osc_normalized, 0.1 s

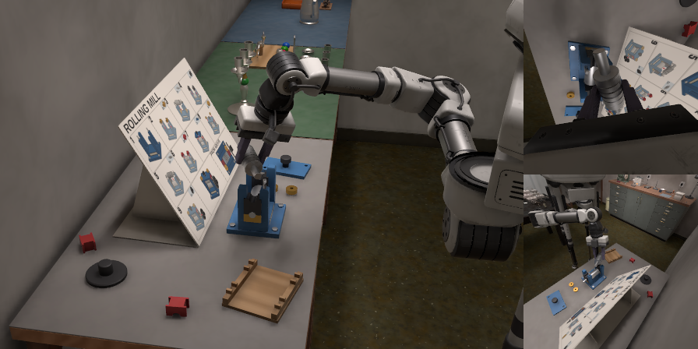R 717 -116 189, 37 -7 -93, 72 65 24, 38. Base. Camera 227 910 788, 36 -79 -49, -91 -42 1

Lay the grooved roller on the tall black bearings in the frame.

[0.006, -0.051, -0.038, 0.027, -0.023, -0.108, 1.00, 0.000, 0.000, 0.000]
